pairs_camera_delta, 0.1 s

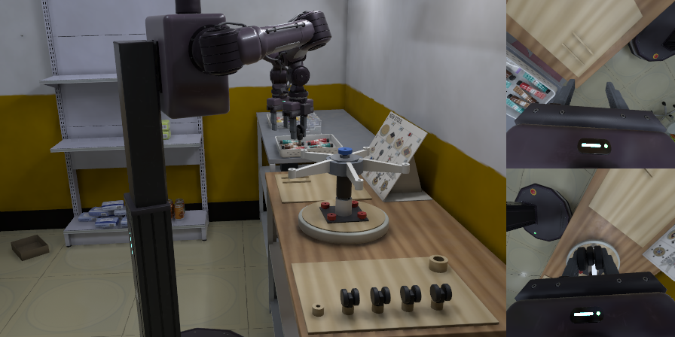R 160 -120 1714, 4 95 30, 75 -22 63, 37. L 113 -176 2012, 3 95 30, -73 23 -65, 59. Base. Camera 693, -3 -95 -30

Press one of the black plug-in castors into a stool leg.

R: position x=+0 y=-1 z=+7 rotation rx=+0.4 ry=+1.5 rz=+0.8 grip=-10 | L: position x=+0 y=+0 z=-1 | base forward=+0 left=+0 turn_left=+0.0
